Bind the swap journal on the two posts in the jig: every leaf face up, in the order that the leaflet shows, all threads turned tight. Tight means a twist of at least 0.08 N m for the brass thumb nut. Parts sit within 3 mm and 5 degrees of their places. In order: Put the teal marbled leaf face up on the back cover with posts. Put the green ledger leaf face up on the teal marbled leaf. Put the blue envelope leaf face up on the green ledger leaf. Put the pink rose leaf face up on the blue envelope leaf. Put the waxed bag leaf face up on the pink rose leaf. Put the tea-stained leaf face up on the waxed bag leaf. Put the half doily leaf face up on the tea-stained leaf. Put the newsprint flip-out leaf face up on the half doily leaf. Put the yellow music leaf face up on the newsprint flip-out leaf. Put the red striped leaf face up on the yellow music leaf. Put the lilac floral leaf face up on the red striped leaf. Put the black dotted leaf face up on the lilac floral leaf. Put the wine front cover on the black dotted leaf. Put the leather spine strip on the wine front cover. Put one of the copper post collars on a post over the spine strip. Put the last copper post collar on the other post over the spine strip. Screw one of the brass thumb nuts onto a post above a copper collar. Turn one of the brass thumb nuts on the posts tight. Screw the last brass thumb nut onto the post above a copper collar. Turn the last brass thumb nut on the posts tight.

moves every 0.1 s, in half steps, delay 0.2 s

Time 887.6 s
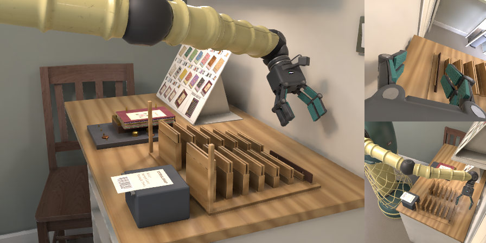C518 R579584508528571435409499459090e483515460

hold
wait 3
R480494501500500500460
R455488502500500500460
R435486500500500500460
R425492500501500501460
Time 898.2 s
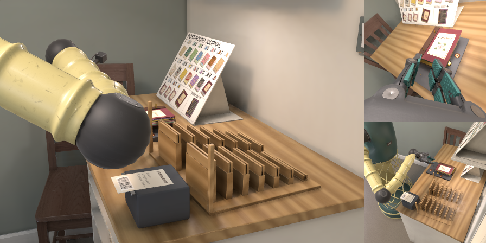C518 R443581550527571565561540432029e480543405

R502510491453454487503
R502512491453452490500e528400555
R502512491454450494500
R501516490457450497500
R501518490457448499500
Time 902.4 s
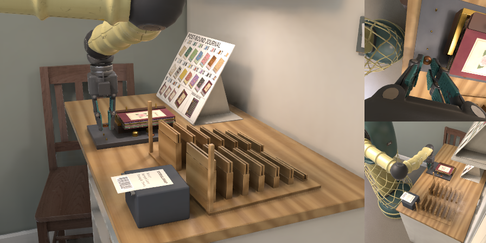C518 R444595546499600500596501528020e489502441

R537476582
R535476575
R530478565
R524482548
R514488532
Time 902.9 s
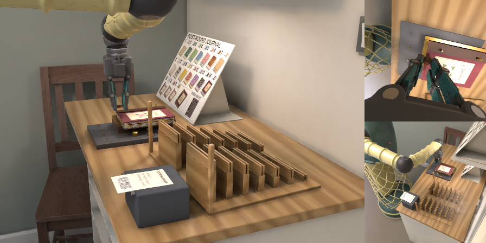C518 R453588567498600499596502528020e485501456

R508494515
hold
hold
hold
hold
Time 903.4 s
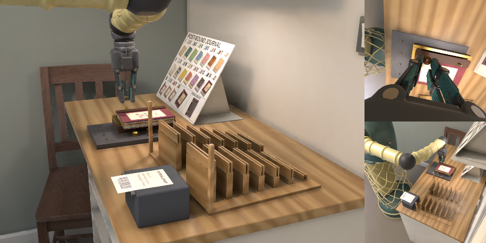C518 R456586573499600499596501528020e485500460

hold
R499500499
hold
hold
R500500500
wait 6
R500516500
R500530500
R499532499
R500522500
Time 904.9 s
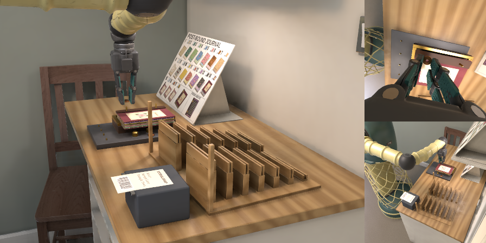C518 R456590573499600499596501528020e484502460

R499520501
R499520501
R499514501
hold
hold
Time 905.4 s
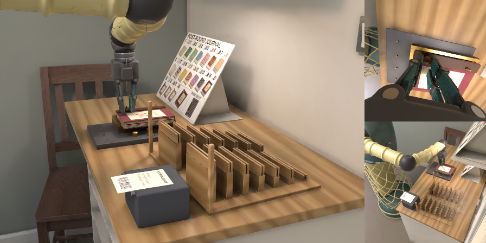C518 R456595573499600499596501528020e484504460

hold
R499500501500500500510
hold
hold
hold
R500488497
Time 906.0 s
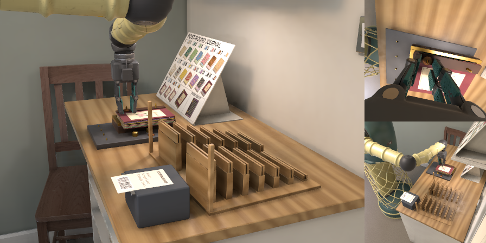C518 R456595573499600499596501528030e484505461

R500466497e504486493
R515464484e509486475
R539486457500496500500
R559502435500494500500
R566510427500492500500
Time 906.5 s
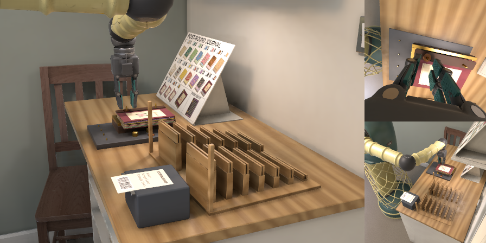C518 R458590570499600499596501528030e486502455

R562510432500492500500
R556510438499494501500
R547508448499494501500
R534504463
R519502479
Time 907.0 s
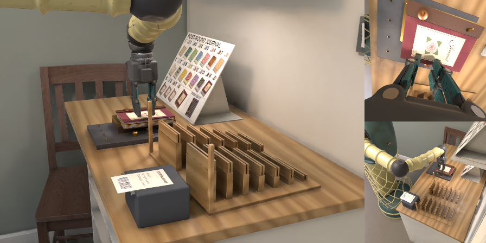C518 R474592553499600499594501534030e490501437

hold
hold
R500500500
hold
hold
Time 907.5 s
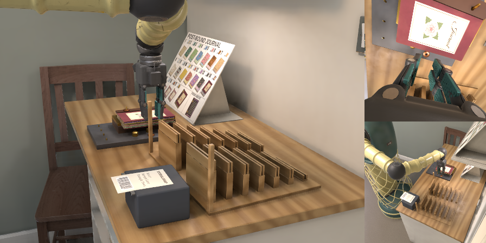C518 R478593549498600499593502536030e490500434

hold
hold
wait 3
R499522501e499518501
R499544501e497532506
R497558500e496536510
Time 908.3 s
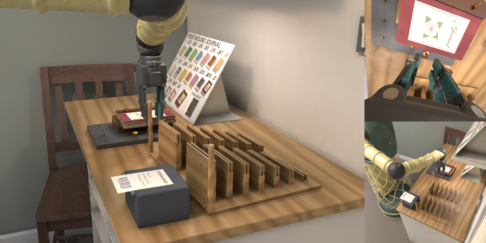C518 R478594549499600499594502535030e490502434

R500558500500498497500e496534507
R499546499e496526507
R500532500
R500514500
hold
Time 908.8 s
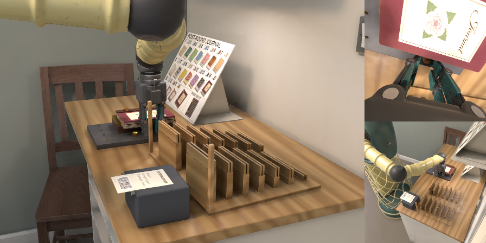C518 R478607549499600499593501536030e489510436

R500500500500500500490
R500500500500500500483
hold
hold
hold
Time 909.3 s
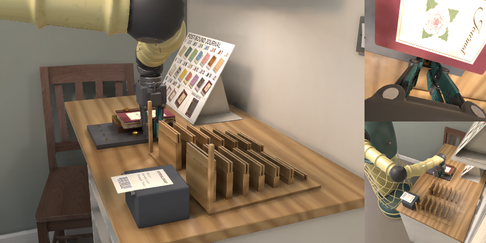C518 R478608549499600499593501536020e489510436

R499500501500500500492
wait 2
R500500500
R500498500
R500480497
R501458496
R501434499
R499422504
R501422528
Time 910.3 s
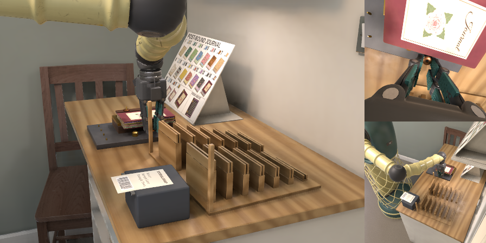C518 R478600548499600499593501536020e490505434

R504436555e495476547
R504456585e489490571
R505476602e483500590
R505492605
R506502595
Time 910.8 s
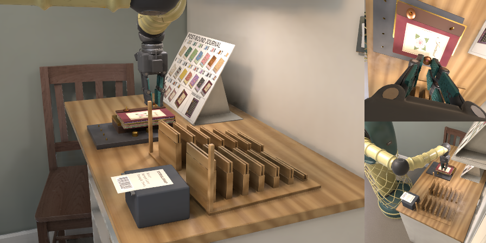C518 R479585565499600499593502536020e488499449

R504508573
R502510548
R501506523
hold
hold
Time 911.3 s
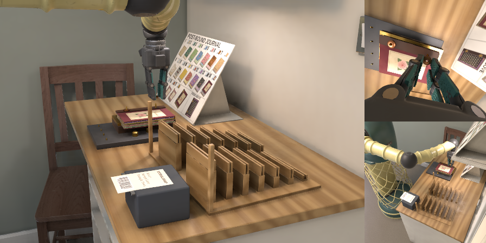C518 R480586582499600499593501536020e483501465

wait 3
R500500500
hold
hold
R500516500
R500530500
R499532501
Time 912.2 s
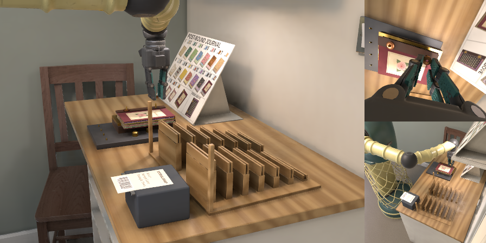C518 R480587582500600499593501536020e483502465

R500524500
R499520499
R500518500
R500512500
hold
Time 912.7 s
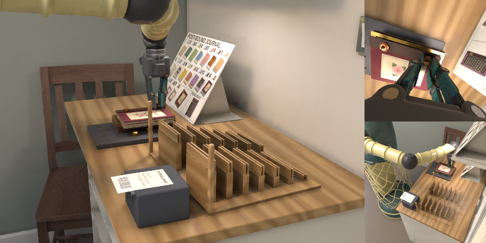C518 R480594582499600499593501536020e482506466

hold
hold
R500500500500502500510
hold
R499500501500500500500
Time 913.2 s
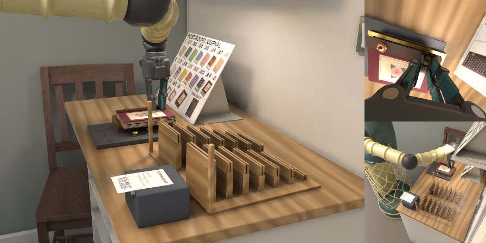C518 R480595582500600499593501536021e482506466

hold
R500486500500502500506
R501464499503508500500
R503454494510528498538
R505460488518558495500e517486448
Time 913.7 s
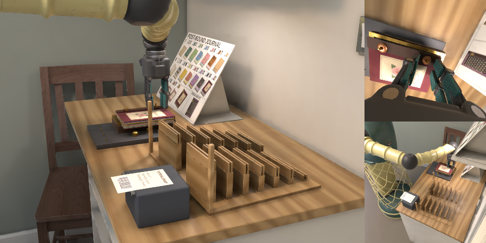C518 R480592582500600500594500533036e482504465

R506470484525578493540
R509476484529582494531e518512433
R508478485531582496520e515520436
R508480483535582500500e513524431
R508480483538578502500e511528431
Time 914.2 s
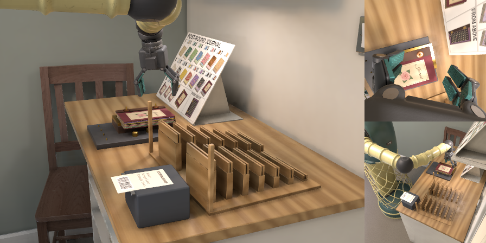C518 R482583578512598519594495467108e487504450

R509486481543576503500e507542433
R510490480547572505500e502558429
R509498478551566506500e496576424
R510502477553558504500e489590426
R509510478551548503500e481602426
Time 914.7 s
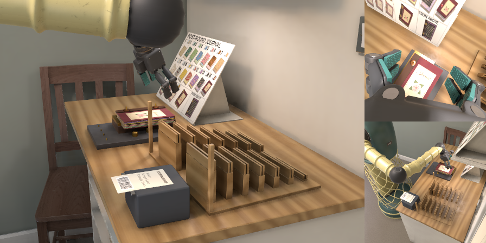C518 R484580573529586542551523417108e488516431

R510516480550538502500
R510524480550530499500
R510528480545524495500
R509532478542516492500
R509534481539510490500
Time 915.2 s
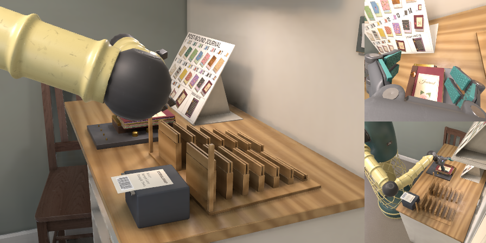C518 R487584568546563563522561424108e481544413

R506532484532508488500
R505526488522506490500
R503516494512502492500
R501508499
hold
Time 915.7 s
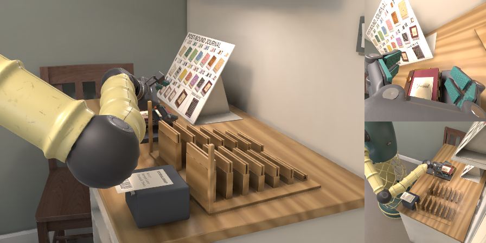C518 R488590564554542573523576440108e469564402

hold
hold
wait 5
R499500501e504494501
Re516476503
Re526458504
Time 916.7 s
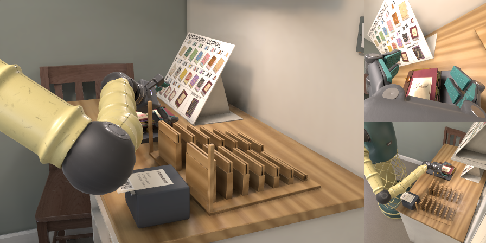C518 R488591564554541573523577440108e469564402

Re530450506
R499498501e530448508
Re526456507
R500498500
hold
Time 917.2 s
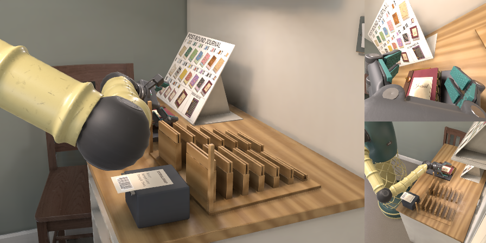C518 R488590564554541573523577440108e476552404

hold
hold
R493510502510498507500
R488520505519494512500
R486522506525492514500
R486516509526492516500
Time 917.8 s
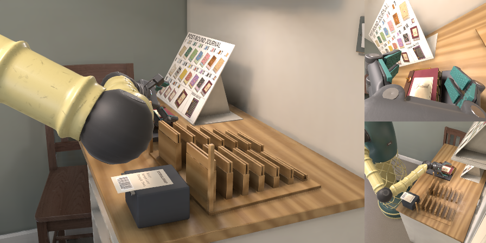C518 R487592564552540576521580444108e474556402

R488510511528494514500
R488504511526494513500
R485502505520490510500
R482500500513486509500
R474502496506482508500
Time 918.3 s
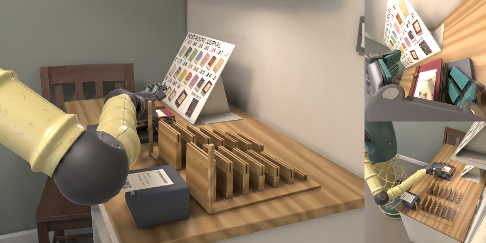C518 R484594567543527586512593465108e464570397

R468500493502480507500
R461500489499480507500e525456482
R457502488496478507500
R457500488496476507500
R456502490497476506500
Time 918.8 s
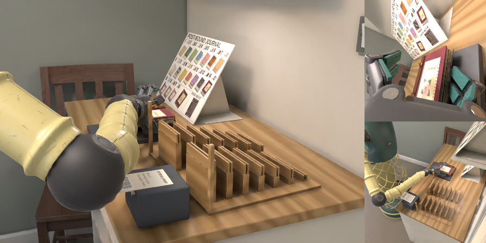C518 R476595565526526593510595470108e468562392

R453502490497476506500
R448502486497476506500
R444500484499482504500
R441500482497486503500
R448500483499490501500
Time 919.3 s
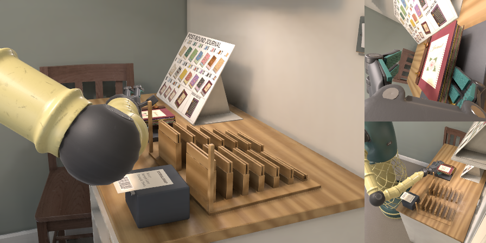C518 R463595561505529596512595471108e473552389

R464500489
R480500495
hold
R500500500
R500500500
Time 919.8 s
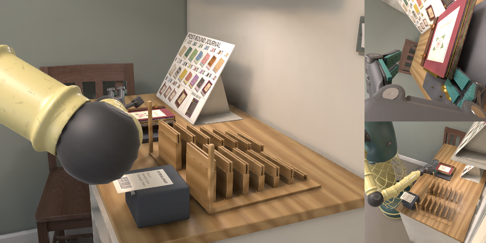C518 R453595558500529596512595471108e472552387

R501500499
R505498488494504497500
R509492475487510496500e522450493
R501470466478512491500e541408499
R491448459471512484497e551378506
R481436456466510480500e547374513
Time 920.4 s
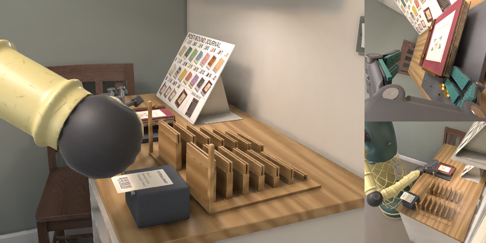C518 R454592553506537593514592462108e476542386

R477438457464506481460e541378523
R481454470461496481460e538378542
R488472486456486480460e535382556
R491486498455478481460e529386569
R490490502457474482475
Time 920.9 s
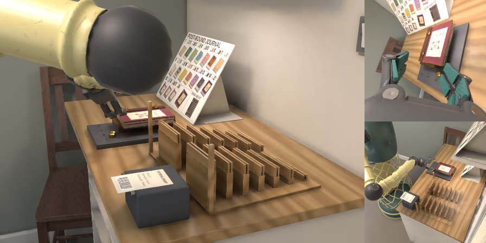C518 R451580544516560578527574438057e487512393

R492496503458472484500
R493500502457470485500
R493506502455468487500
R493510502456466490500
R493514502456466492500
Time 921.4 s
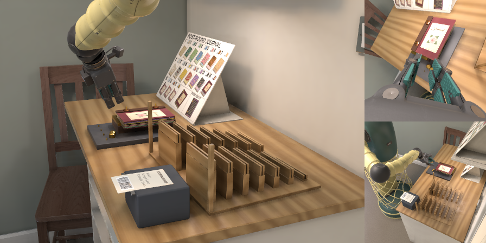C518 R449579543511585551557537426029e489475417

R493520502457464494500e469408612
R492528503459464498500e473446602
R492534500459462501500e478474593
R492536500463464502500e484500580
R490534502468468503500
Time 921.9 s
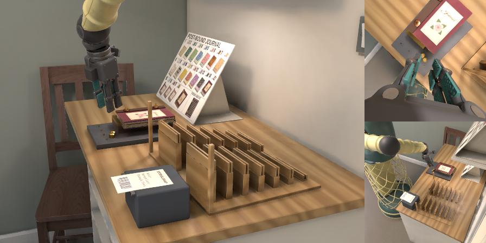C518 R448585543504597522578511438029e482455444

R493528502473474503500
R497520500482482502500
R497512500
R499504499497498500500
hold
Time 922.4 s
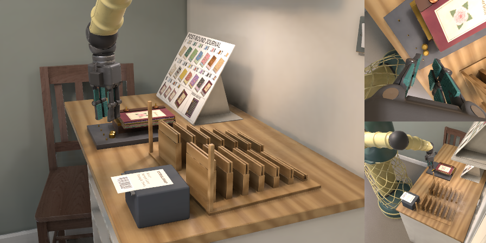C518 R446592543499600499591500458029e481459456

hold
hold
hold
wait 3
R500516503500488500500
R500536506500480500500
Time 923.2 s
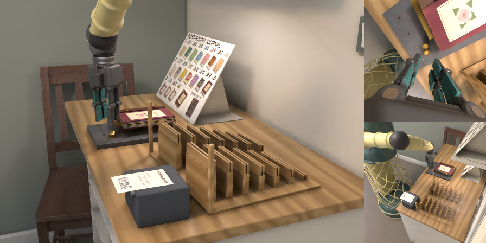C518 R446592543499600498591500458029e481459456

R500554503500486500500
R499560501
R497550500
R500534500
R500516500
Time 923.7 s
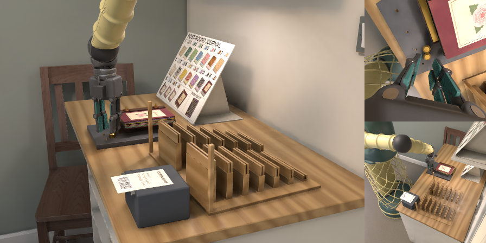C518 R446604544499600498594500467029e482468460

hold
hold
R500498500500500500482
hold
R500500500
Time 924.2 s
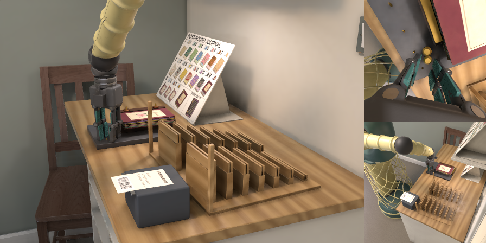C518 R446607544499600498594500467029e482469461

hold
hold
R500500500500500500492
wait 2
R500476500
R500448500
R500426500
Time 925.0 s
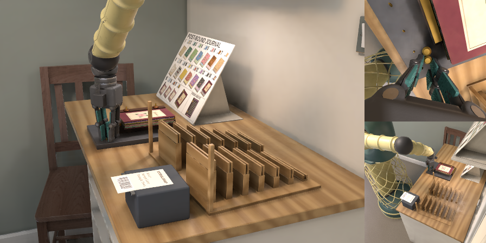C518 R446605544499600498594500467018e482468460

R500420503500494500500
R514438518500464500500
R527464535499432501500
R536484546499416501500
R538494548500410500500
